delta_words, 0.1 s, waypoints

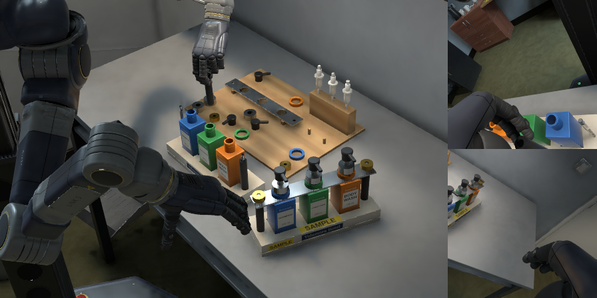R -90 776 763, 0 100 0, 92 0 38, 96, tips 15 -12 123, 21 106 124, 4 106 125, -13 107 122, -28 104 102. L -108 934 1440, 1 100 1, 37 -1 93, 9, tips 16 -35 124, 24 -60 125, 6 -59 125, -10 -43 56, -22 -42 51. Base. Camera 1160, -5 63 78, 100 7 0

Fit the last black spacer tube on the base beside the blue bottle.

R near 1 cw 1 L left 59 up 17 away 3 cw 22 tipleft 1 close 9t501490497i499505499m500504498r500500500l501501501 B500499500
